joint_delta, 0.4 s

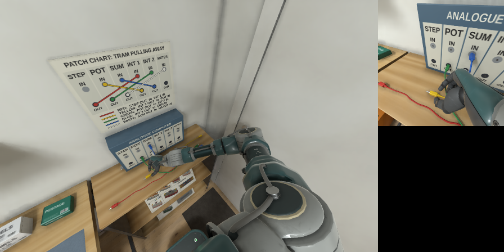R joints 46 47 -87 99 25 -23 85, 481 -24 53, -8 54 -84, 99 12 -1, 9, tips 15 30 124, 15 64 126, 6 44 75, -10 40 66, -21 39 60. Torso joints 860. Base. Camera 105 -29 735, 59 -38 -71, -54 -84 0

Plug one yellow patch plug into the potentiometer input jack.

R485453505443488512498501t500500501i500501499m500500499r500500499l500500500 B500500500
